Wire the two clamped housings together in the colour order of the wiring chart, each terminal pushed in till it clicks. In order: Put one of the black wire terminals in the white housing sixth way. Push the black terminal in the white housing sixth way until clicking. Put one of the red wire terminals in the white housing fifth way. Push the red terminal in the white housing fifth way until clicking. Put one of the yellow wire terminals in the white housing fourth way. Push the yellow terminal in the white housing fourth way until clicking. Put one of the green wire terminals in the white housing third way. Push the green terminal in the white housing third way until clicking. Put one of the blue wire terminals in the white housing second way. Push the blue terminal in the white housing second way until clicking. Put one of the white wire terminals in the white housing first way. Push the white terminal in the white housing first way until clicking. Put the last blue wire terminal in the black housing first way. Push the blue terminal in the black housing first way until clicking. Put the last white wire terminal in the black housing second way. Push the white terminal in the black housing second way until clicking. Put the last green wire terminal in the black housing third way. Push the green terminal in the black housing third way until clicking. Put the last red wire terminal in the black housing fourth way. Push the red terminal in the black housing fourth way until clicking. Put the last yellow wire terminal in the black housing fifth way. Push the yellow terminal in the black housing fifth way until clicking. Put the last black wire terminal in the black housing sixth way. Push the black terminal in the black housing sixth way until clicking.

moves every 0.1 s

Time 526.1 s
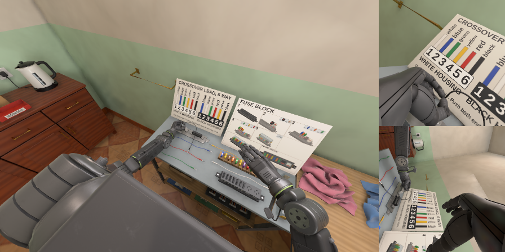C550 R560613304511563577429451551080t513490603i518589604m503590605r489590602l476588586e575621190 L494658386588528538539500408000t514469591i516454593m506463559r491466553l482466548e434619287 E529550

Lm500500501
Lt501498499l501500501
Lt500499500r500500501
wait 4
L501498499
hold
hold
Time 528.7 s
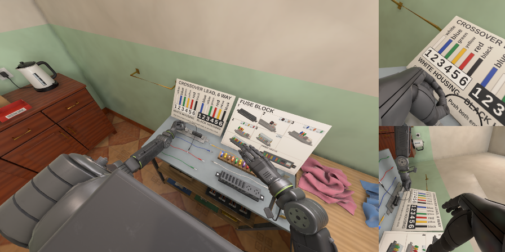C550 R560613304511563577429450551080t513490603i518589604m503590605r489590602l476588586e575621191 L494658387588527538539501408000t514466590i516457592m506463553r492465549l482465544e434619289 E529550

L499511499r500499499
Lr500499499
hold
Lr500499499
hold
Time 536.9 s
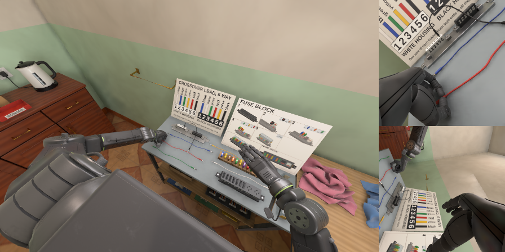C550 R560613304511563577429451551080t513490603i518589604m503590605r489590602l476588586e575621190 L458675364500600500451500413000t515468590i517454591m505464555r492466550l482467545e404589299 E529550

L500493499t501491496m500499500r499499500
L500489499t501491495i501509495m500500501l500499500
L500487499t501490495i500510494
L501485499t502489494i501511493
L501483498
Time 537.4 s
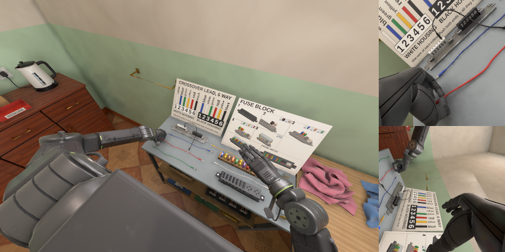C550 R560613304511563577429451551080t513490603i518589604m503590605r489590602l476588586e575621190 L458671364500600500451500413000t515467590i516455592m505463556r491465550l482466545e402586299 E529550

L502477500500498495500
L504471504500495486500t502488493i503513492
L507465507500491477500
L509462509500489471500t501486492i503513491
L511463510499487468500t501485491i503514490r500500499
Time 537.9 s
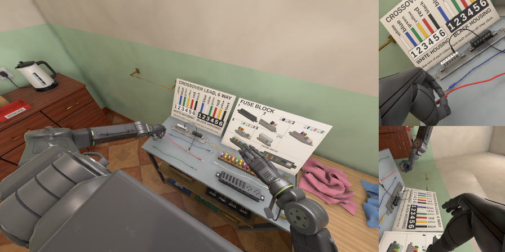C550 R560613304511563577429451551080t513490603i518589604m503590605r489590602l476588586e575621190 L460660366519598501459509409000t516467590i516455592m505463556r491465550l482466545e398580299 E529550

L512468511499485467500
L513474511498483468500t502484490i504515489m500499499l500500499
L513480511498482468500
L513485511497481469500t502483489i504516488
L514489512497480470500
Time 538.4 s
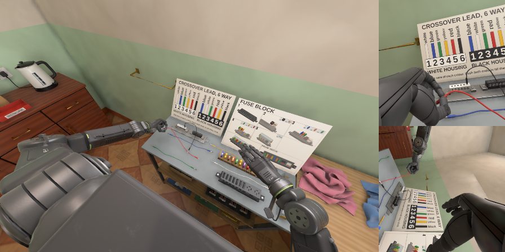C550 R560613304511563577429451551080t513490603i518589604m503590605r489590602l476588586e575621190 L467649371558581508487519403000t515467590i516455592m505462555r491465549l482466544e397584293 E529550

L514492512496479470500t502482488i504517486m500500499r500499499
L514495511496479471500
L515497511496479471500t502481487i504518485
L516498510496478472500
L517500511495478472500t503480486i505519484r500500499l500499499
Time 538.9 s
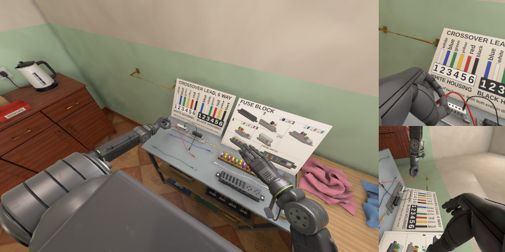C550 R560613304511563577429451551080t513490603i518589604m503590605r489590602l476588586e575621190 L474646377581553524521512403000t515467590i516455592m505462554r491464548l482466544e407604283 E529550

L517500511495478472500
L518502511495478472500t503479485i505520483m500500499
L519502511496477472500
L520504510497477472500
L521506510498476473500
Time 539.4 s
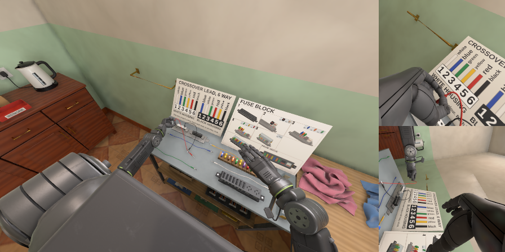C550 R560613304511563577429451551080t513490603i518589604m503590605r489590602l476588586e575621190 L480646383585522547550492414000t515466590i516455592m505463553r491464547l481465543e432622272 E529550

L522510510500475475500i505521481r500499499
L522515510502475477500
L521519509504476482500
L519520506506480489500
L515519504506484494500
